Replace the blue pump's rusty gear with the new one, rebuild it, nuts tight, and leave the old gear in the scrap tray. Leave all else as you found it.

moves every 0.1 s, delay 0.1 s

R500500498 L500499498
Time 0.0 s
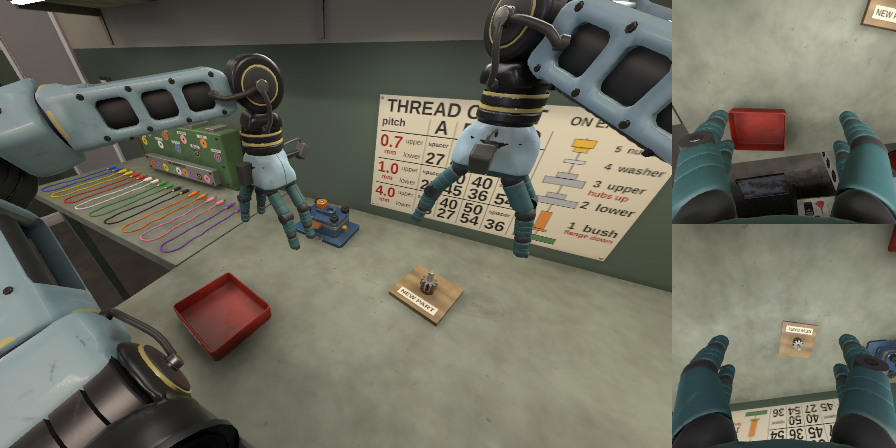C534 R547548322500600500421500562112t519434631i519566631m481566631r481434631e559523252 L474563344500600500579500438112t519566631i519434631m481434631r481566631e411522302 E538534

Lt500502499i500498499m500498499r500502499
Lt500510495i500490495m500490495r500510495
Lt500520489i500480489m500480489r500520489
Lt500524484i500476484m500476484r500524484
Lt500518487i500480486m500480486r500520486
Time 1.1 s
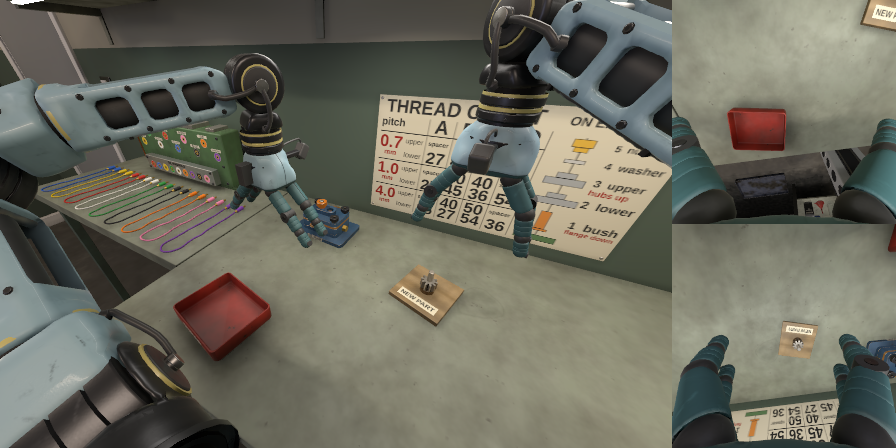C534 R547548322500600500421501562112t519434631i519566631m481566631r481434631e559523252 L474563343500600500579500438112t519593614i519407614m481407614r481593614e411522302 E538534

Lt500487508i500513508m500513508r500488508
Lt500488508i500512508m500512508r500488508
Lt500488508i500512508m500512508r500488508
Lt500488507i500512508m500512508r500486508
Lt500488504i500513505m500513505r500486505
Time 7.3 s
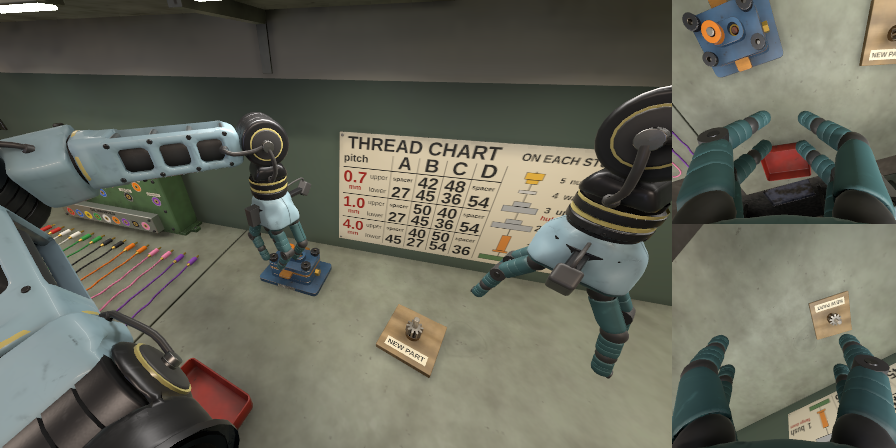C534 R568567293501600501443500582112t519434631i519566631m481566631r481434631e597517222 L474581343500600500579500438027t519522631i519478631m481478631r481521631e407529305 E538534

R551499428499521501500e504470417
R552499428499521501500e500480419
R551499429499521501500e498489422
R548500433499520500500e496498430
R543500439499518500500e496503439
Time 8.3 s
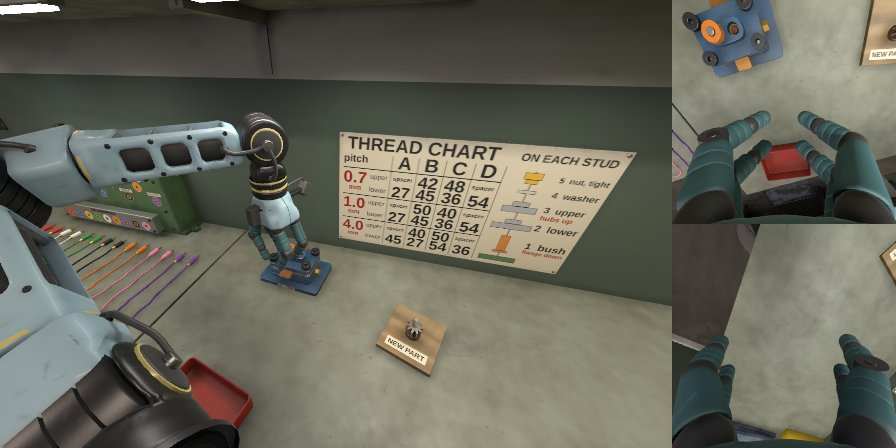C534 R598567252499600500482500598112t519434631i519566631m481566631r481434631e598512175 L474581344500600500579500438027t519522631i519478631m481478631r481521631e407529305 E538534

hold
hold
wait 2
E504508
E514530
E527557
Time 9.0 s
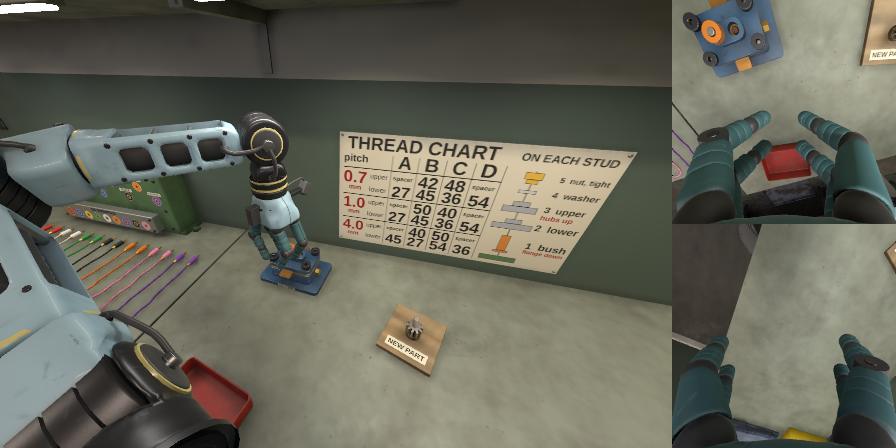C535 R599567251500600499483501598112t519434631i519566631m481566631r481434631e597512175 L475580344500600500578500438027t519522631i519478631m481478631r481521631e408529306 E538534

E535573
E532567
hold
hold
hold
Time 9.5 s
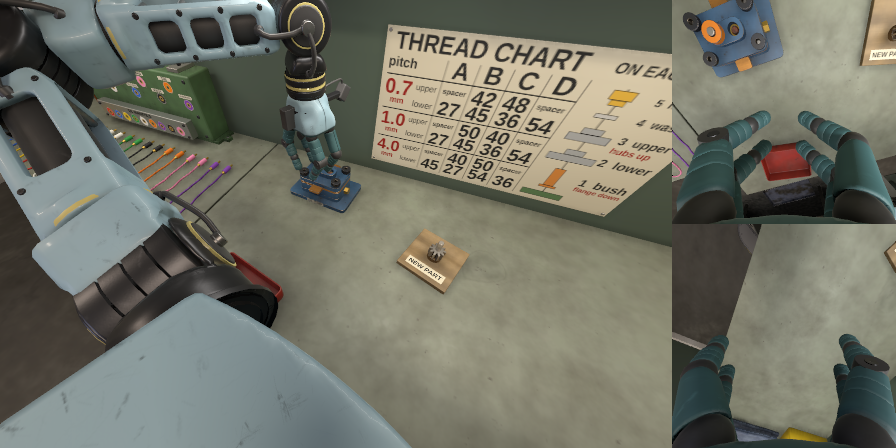C552 R601560240500600499497501600112t519434631i519566631m481566631r481434631e589505165 L492574350500600500568500427027t519522631i519478631m481478631r481521631e420522322 E546552

hold
hold
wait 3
L498499502500498499500
L495499507500495498500
L491500515499490496500e491513500
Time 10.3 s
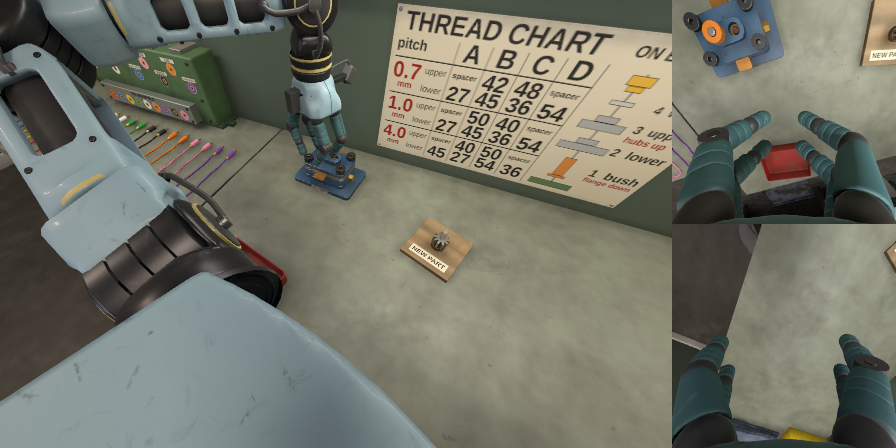C553 R602560239500600499498501600112t519434631i519566631m481566631r481434631e588505164 L492573351501600500569499428027t519522631i519478631m481478631r481521631e421522322 E547552

L486502523499485494500e489521501
L483505530498480492500e488528503
L481510535496477491500e489535505
L481516538495475491500e493538508
L485522538493474493500e498543512
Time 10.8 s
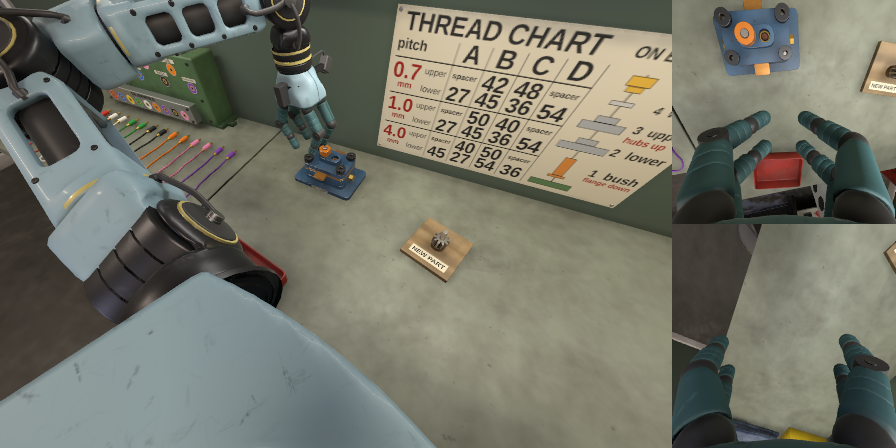C553 R602560239500600499498501600112t519434631i519566631m481566631r481434631e588505164 L486576362512599497585488448027t519522631i519478631m481478631r481522631e416533323 E547552

L491527538493475495500e505542516
L499530536492477497500e513540521
L507530534493479500500
L513527531495482503500e527531525
Re500499501 L517522529497484506500e532520525
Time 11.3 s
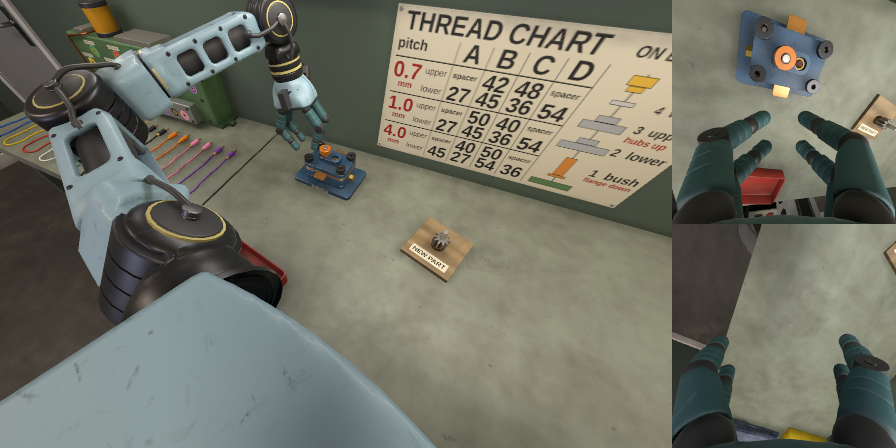C553 R602560239500600499498501600112t519434631i519566631m481566631r481434631e588505164 L486587377518598491596480478027t519522631i519478631m481478631r481522631e421548330 E547553

L519515528500486508500e533510524
Re500498501 L518507527502487511500e535499522
Re499498501 L516498527505488512500e534492519
L511493523506490512500e530489514
L507489520507491510500e523489510
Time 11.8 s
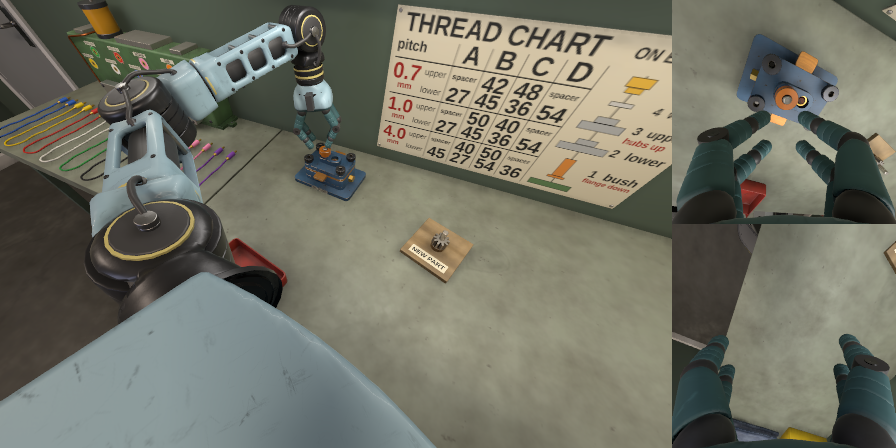C553 R601560239500600499498501600112t519434631i519566631m481566631r481434631e588505164 L492591387507600494600493495028t519522631i519478631m481478631r481522631e434550338 E547552

L504489515506493508500e518488507
L502491510
L501495504503498503500
L500498501
hold
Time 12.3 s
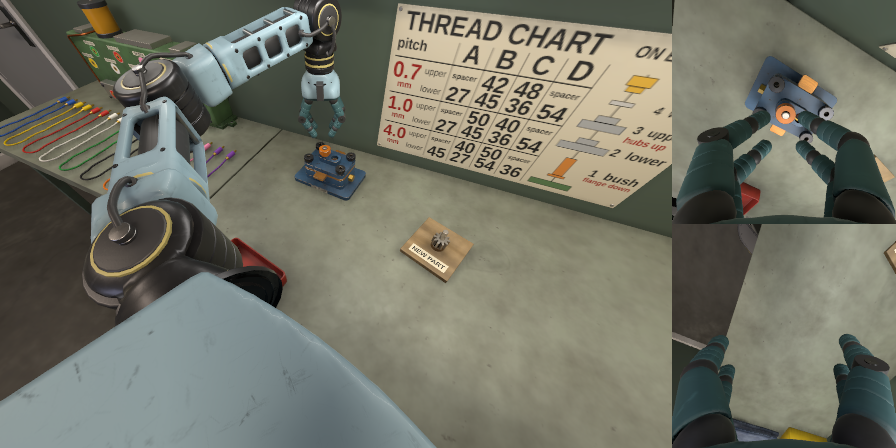C553 R601560239500600499498501600112t519434631i519566631m481566631r481434631e588505164 L493588392500600500600500501028t519522631i519478631m481478631r481522631e438546340 E547552

hold
hold
L500508498
L501517497
L502525496
L502528496
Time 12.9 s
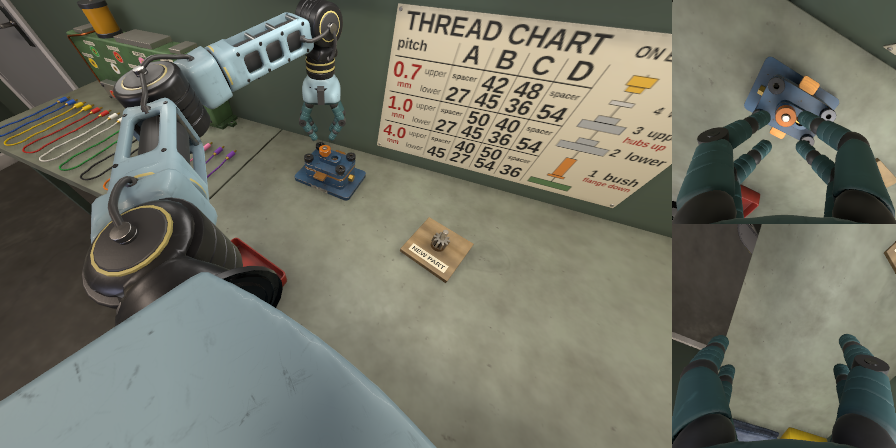C553 R601560239500600499498501600112t519434631i519566631m481566631r481434631e588505164 L493591392500600500600500501028t519522631i519478631m481478631r481522631e438547340 E547552

L501527497
L500524498
L500520498
L500515498
L500510498
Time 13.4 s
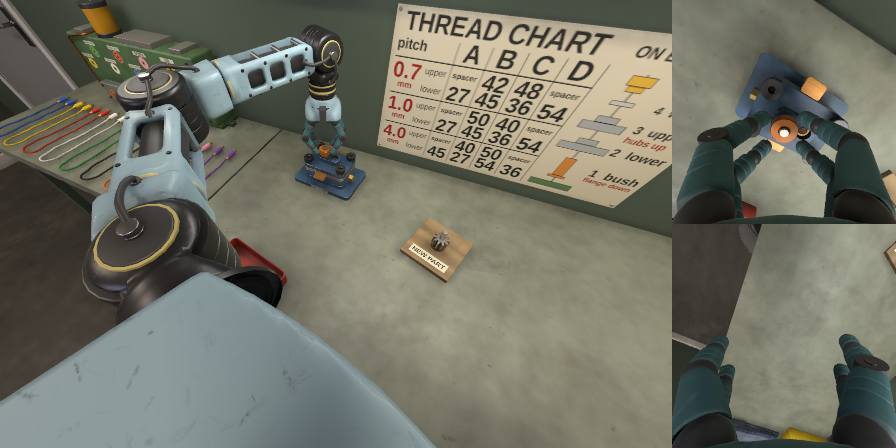C553 R601560239500600499498501600112t519434631i519566631m481566631r481434631e588505164 L494602391500600500600500501028t519522631i519478631m481478631r481522631e437550340 E547552

L500504499
hold
Lt500496500i500504500m500504500r500496500
hold
Lt500496500i500504500m500504500r500496500
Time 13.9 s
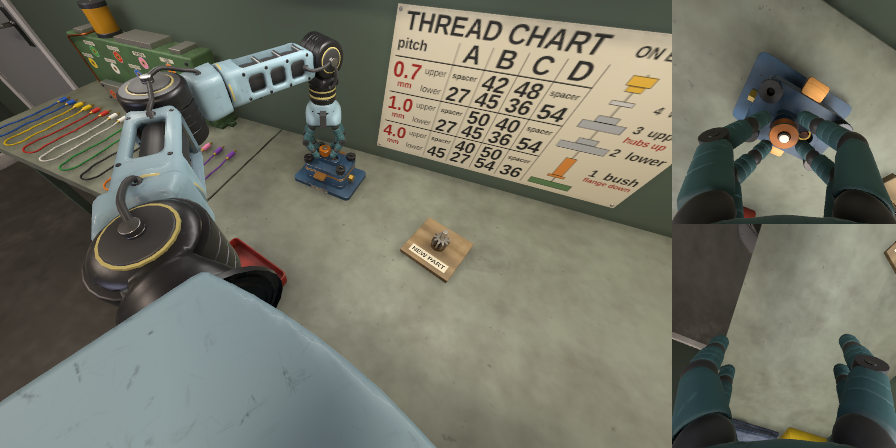C553 R601560239500600499498501600112t519434631i519566631m481566631r481434631e588505164 L494603391500600500600500501022t519519631i519481631m481481631r481519631e437550340 E547552

Lt500496500i500504500m500504500r500496500
Lt500496500i500504500m500504500r500496500
Lt500496500i500504500m500504500r500496500
Lt500496500i500504500m500504500r500496500
Lt500496500i500504500m500504500r500496500
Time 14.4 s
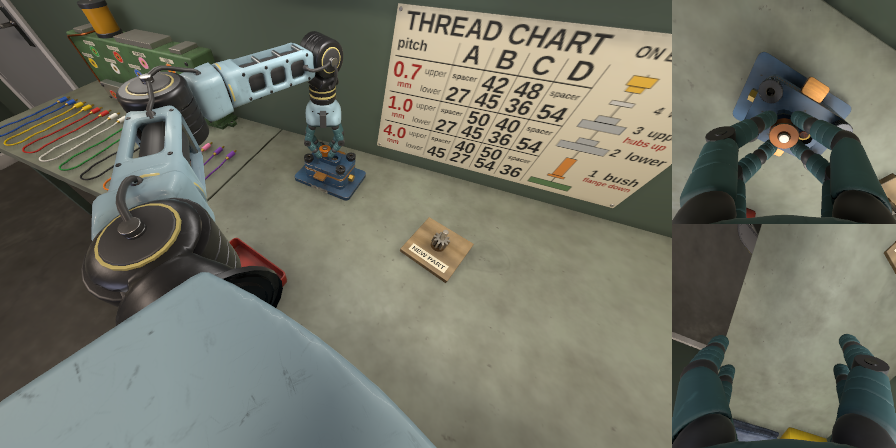C553 R601560239500600499498501600112t519434631i519566631m481566631r481434631e588505164 L494603391500600500600500501012t519514631i519486631m481486631r481514631e437550340 E547552

Lt500501500i500500501m500504500r500496500
Lt500498499i500505498m500504498r500496498
Lt500491496i500514494m500513494r500488494
Lt500488495i500517491m500516492r500484492
L500498499i500515493
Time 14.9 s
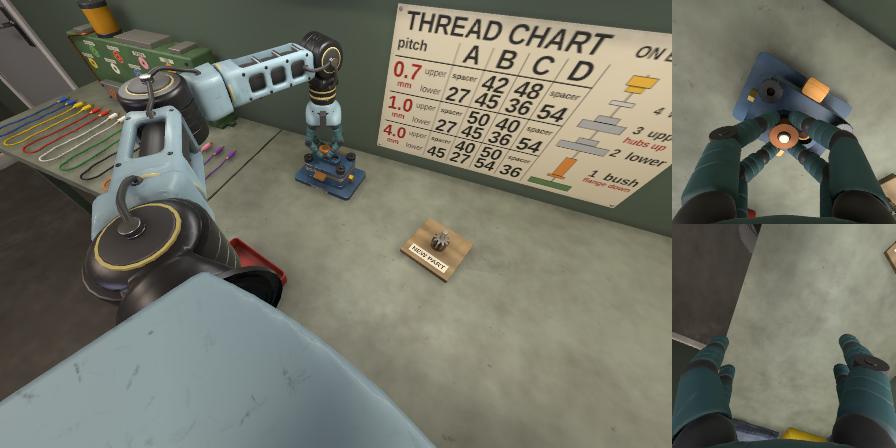C553 R601560239500600499498501600112t519434631i519566631m481566631r481434631e588505164 L494603391500600500600500501005t519511630i519489630m481490630r481511630e437550340 E547552

L500493498r500486494
L500487498t499492497m500513494
L500480498
L500476499
L500480499i500515493m500514493r500485493
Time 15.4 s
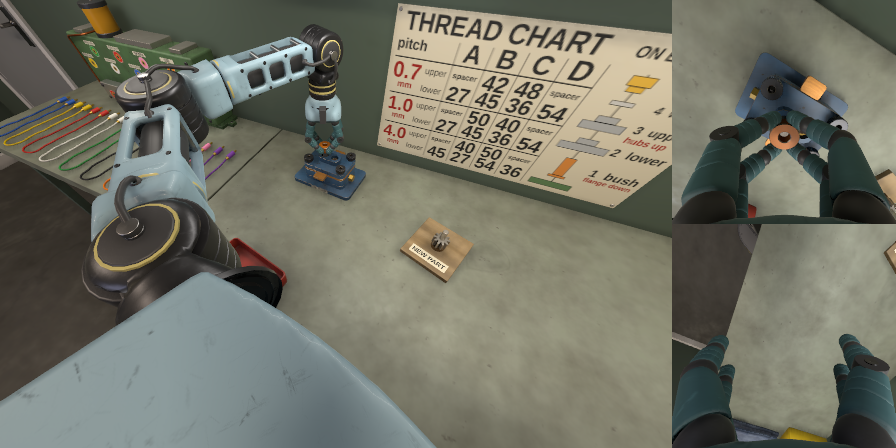C553 R601560239500600499498501600112t519434631i519566631m481566631r481434631e588505164 L494598391500600500600500501004t519510630i519490630m481491629r481510630e437549340 E547552

L500487499t499490496i500517492m500516493r500483492
Lt499489495i500519491m500518491r500481491
Lt499488494i500520489m500519490r500480489
hold
Lr500481490
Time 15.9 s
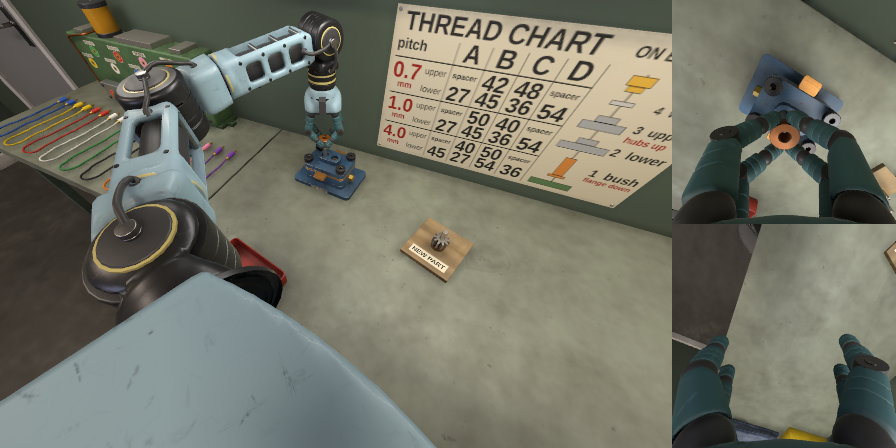C553 R601560239500600499498501600112t519434631i519566631m481566631r481434631e588505164 L494595391500600500600500501003t520509629i519490630m481493629r481509629e437548340 E547552

L500497498500501500500
L503491495500508499500
L508485490500517499500
L517486479500529500500
L528494468501539500500
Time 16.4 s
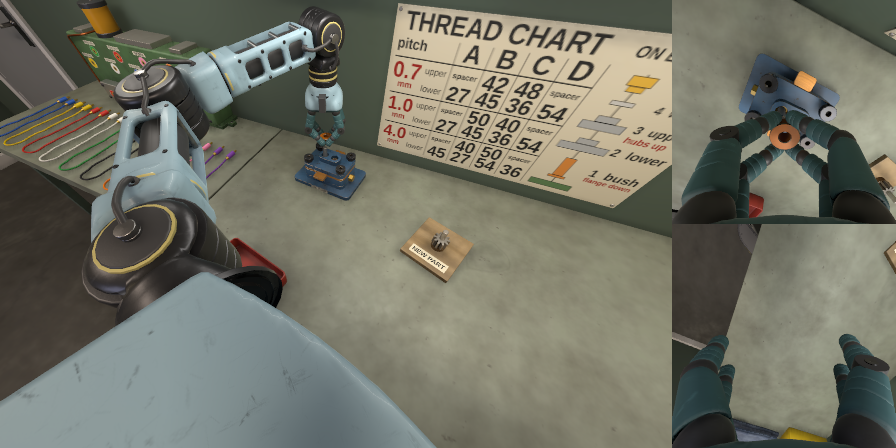C553 R601560239500600499498501600112t519434631i519566631m481566631r481434631e588505164 L496592389500600500599500486003t520509629i519490630m481493629r481508629e438548340 E547552

L538507458501545500500
L544520451500547500500
L546532448500547500500e515504505
L546540448499547500500e520505507
L543546452499545500500
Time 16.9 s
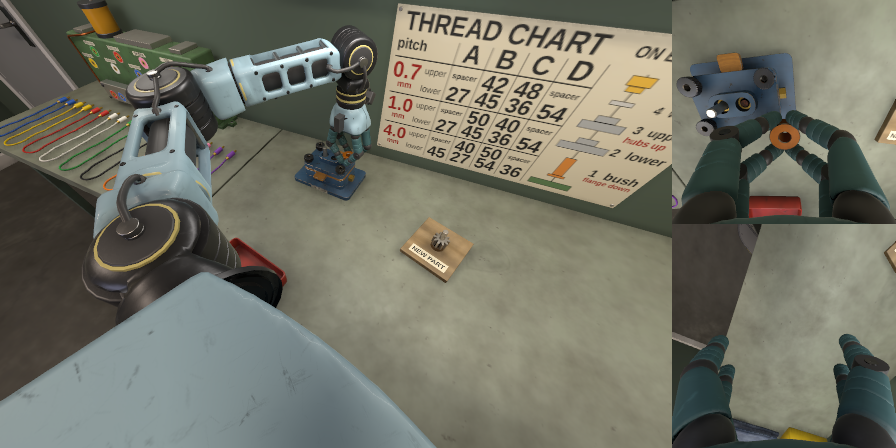C553 R601560239500600499498501600112t519434631i519566631m481566631r481434631e588505164 L512600371500600501572501431003t520509629i519490630m481493629r481508629e442549342 E547552

L538550457499543500500
L529550466499539499500
L520547476500533499500
L512538485500523499500
L505529492500513499500
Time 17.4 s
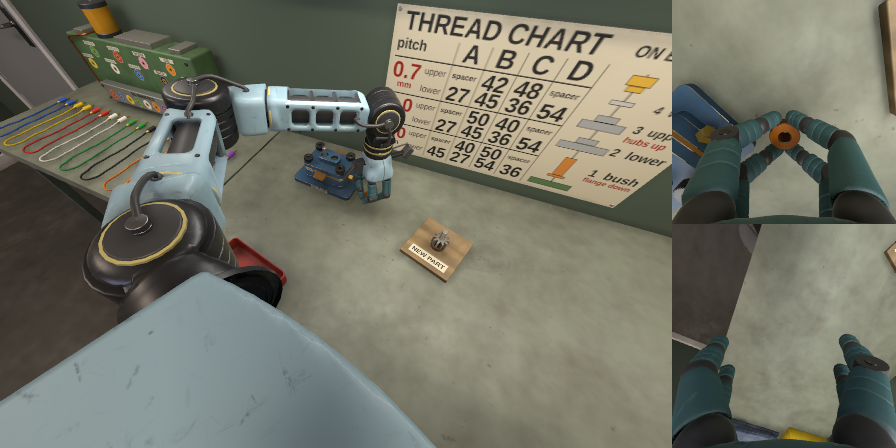C553 R601560239500600499498501600112t519434631i519566631m481566631r481434631e587505164 L523617359500600500533500405003t520509629i519490630m481493629r481508629e448553344 E547552

L502518496
Lt499489495i500520490m500516491r500482491
Lt499494497i500513493m500510494r500489494
Lt499504501i500500499m500497500r500502500
Lt499510502i500491501m500488502r500511502
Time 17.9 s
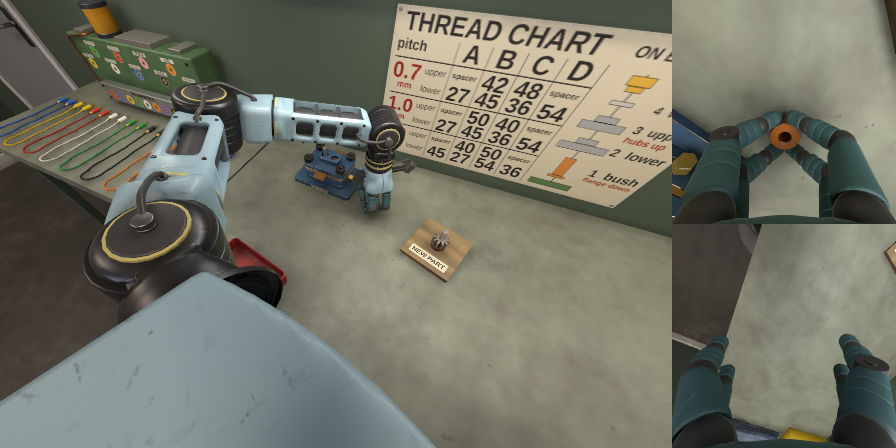C553 R601560239500600499498501600112t519434631i519566631m481566631r481434631e588505164 L524623358500600500525500403005t520511629i519489630m481492629r481510629e450555344 E547552

Lt499511502i500489502m500486503r500512502
Lt499510501i500489502m500487502r500512502
Lt499504500i500494501m500494501r500506501
Lt499501500i500499500m500499500r500502500
Lt500499500r500499500
hold
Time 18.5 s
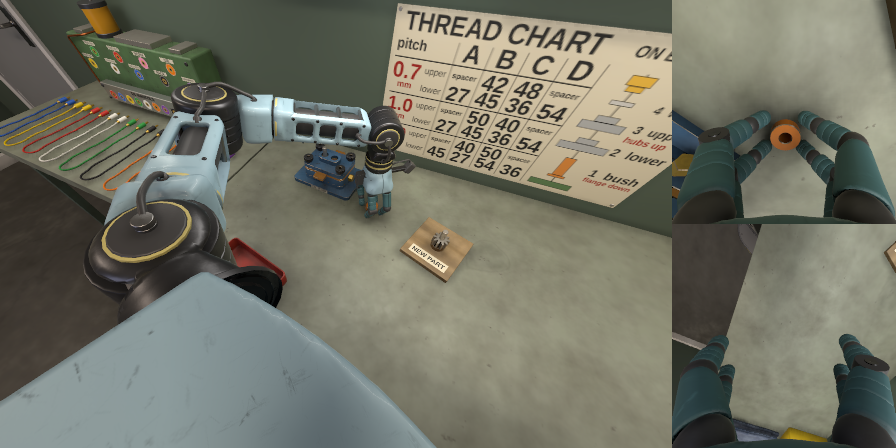C553 R601560239500600499498501600112t519434631i519566631m481566631r481434631e588505164 L524623358500600500525500403027t518522631i519478631m481479631r481522631e450555344 E547552

Lt500499500
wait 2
L499489499
L499479500
L497467501500503500500
L494461503500507500500t500495500i500505500m500505500r500495500
L485454509500512500500
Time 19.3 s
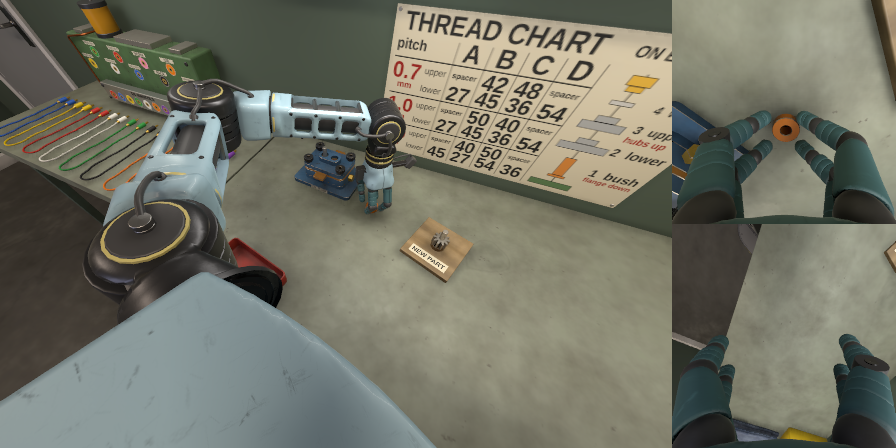C553 R601560239500600499498501600112t519434631i519566631m481566631r481434631e588505164 L524617358500600500524500403025t518520631i519479631m481479631r481520631e448553344 E547552

L476449516500516500500t500495500i500505500m500505500r500495500
L464448524500519500500t500498500r500498500
L454451532500521501500t500496499i500507498m500507498r500493498
L446458537500523501500t500498500i500503500m500503500r500498500
L442465541500524501500t500495498i500508497m500508497r500491497
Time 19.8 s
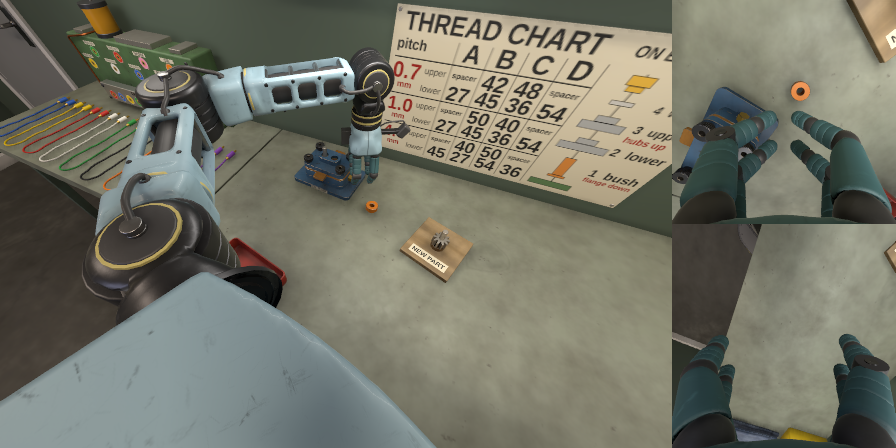C553 R601560239500600499498501600112t519434631i519566631m481566631r481434631e588505164 L515599365501600500504500400013t518515631i519485631m481486631r481514631e441549342 E547552

L439474542500525501500t500501500i500499500m500499500r500501500
L439483543500525501500t500501501i500498501m500498501r500502501
L444495539500525501500i500497502
L452506533501523501500
L465515524501519501500
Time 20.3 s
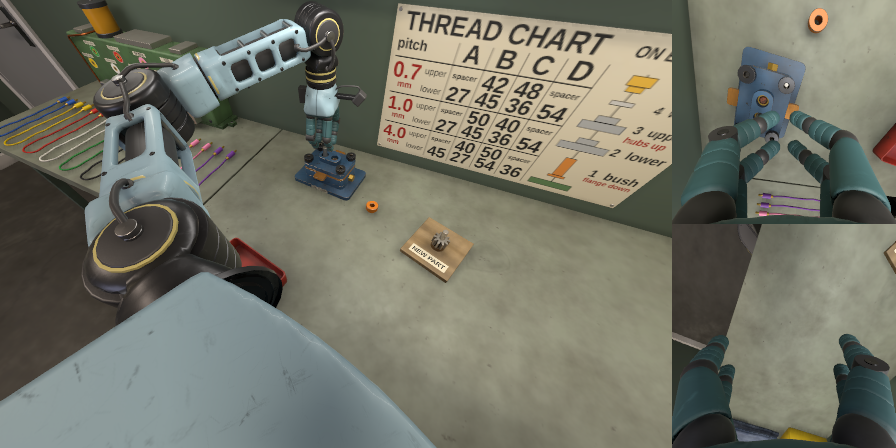C553 R602560239500600499498501600112t519434631i519566631m481566631r481434631e588505164 L490590383501600499468500405010t518514631i519487631m481487631r481513631e430549337 E547552

L477519515501515501500
L489515507
L495508502500505500500
hold
hold
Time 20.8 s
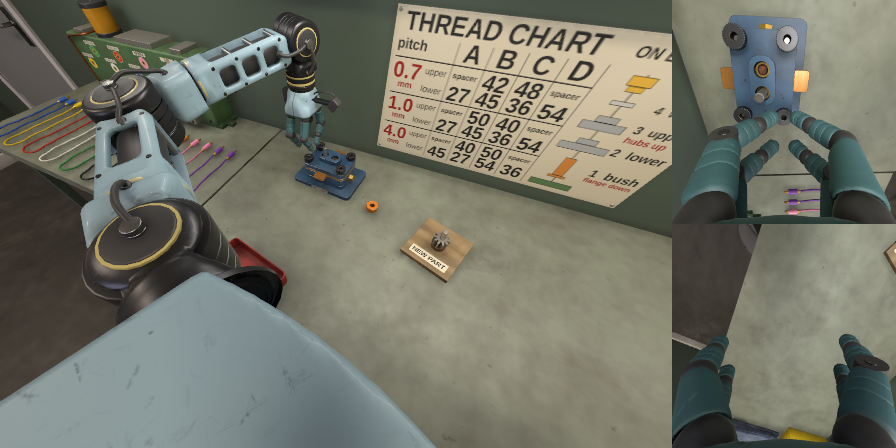C553 R602560239500600499498501600112t519434631i519566631m481566631r481434631e588505164 L483595389500600500453500412010t518514631i519487631m481487631r481513631e428550335 E547552

hold
hold
L500510499501505500500
L500520499501510500500
L500526499501513500500
L500526499500513500500t500494500i500506500m500505500r500495500
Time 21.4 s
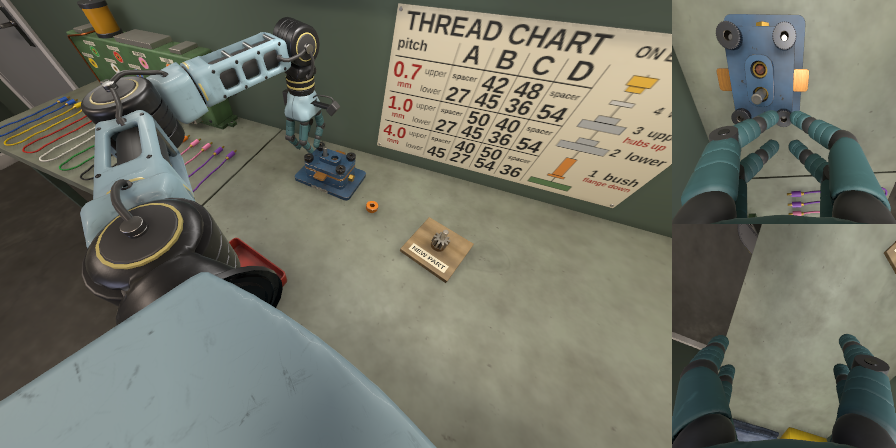C553 R601560239500600499498501600112t519434631i519566631m481566631r481434631e588505164 L483599389500600500448500415010t518514631i519487631m481487631r481513631e428550335 E547552

L500519499500509500500
L500513499t500494500i500506500m500505500r500495500
Lt500495500i500506500m500505500r500495500
Lt500498500i500502500m500503500r500497500
Lt500495498i500507497m500506498r500494498
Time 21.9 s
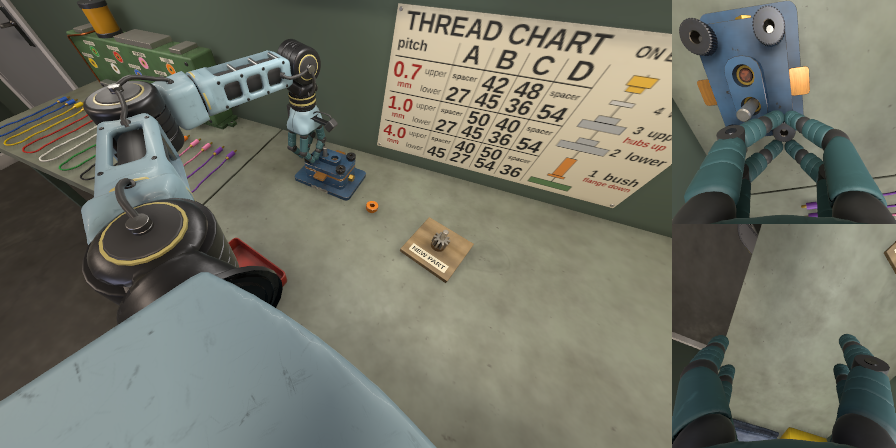C553 R601560239500600499498501600112t519434631i519566631m481566631r481434631e588505164 L483606389500600500439500420000t518507632i519493632m481492631r481508631e428551335 E547552

Lt500491496i500513494m500511495r500489495
Li500514493m500512494r500488494
Lt500491496
L500500499500496500500
L500500499500475500500
L500499499500451500500
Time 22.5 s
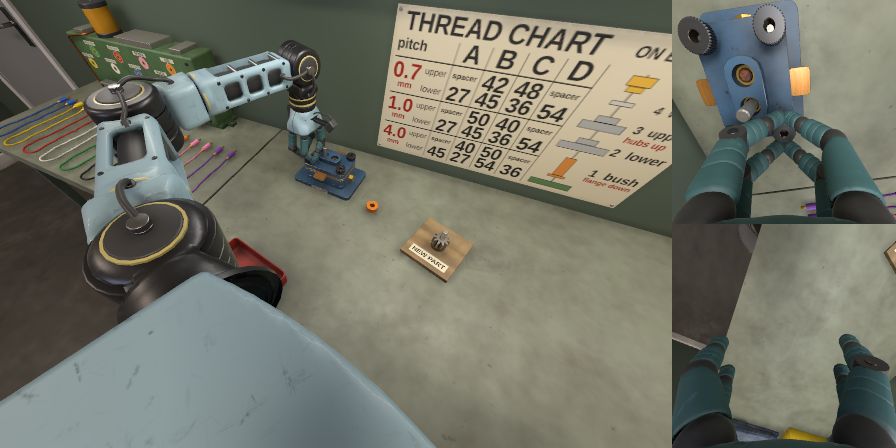C553 R602560239500600499498501600112t519434631i519566631m481566631r481434631e588505164 L483606389500600500444500417000t519506631i519494631m481494631r481506631e428551335 E547552

L500499499500432500500
L500499499500423500500t500491496m500512495r500488495
L500499499500420500500t500490495i500515492m500514493r500487493
L500499499500418500500t500489495i500516492m500515493r500485493
Re500500500 L500500499500418500500t500488494i500517491m500516492r500485492e500497500
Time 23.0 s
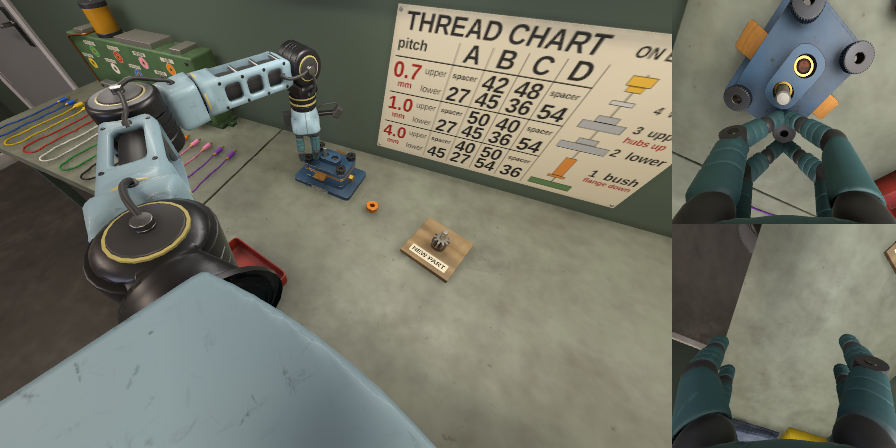C553 R602560239500600499498501600112t519434631i519566631m481566631r481434631e588505164 L483606389500600500539500408000t519505631i519495631m481494631r481505631e428551335 E547552

L500499499501418500500
L500499499501418500500
L500499499500418500500
L500499499500417500500
L500500499500417500500
